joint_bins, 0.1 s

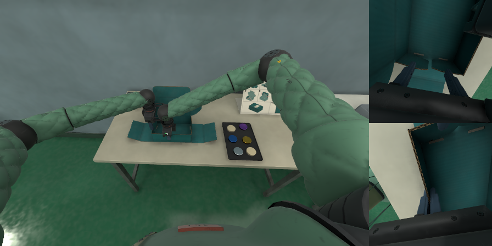R joints 86 27 -119 104 78 -61 5, 669 -33 831, -2 1 -100, 97 -24 -2, 3. L joints 69 30 -89 94 70 -81 -39, 770 52 869, 1 0 -100, -97 25 -1, 69. Torso joints 796. Base. Head -12 48. Camera 139 -16 1553, 65 -14 -75, -21 -98 0

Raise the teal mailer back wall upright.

128 128 128 128 128 128 128 0 128 128 128 128 128 128 128 162 128 128 128 128 128 128
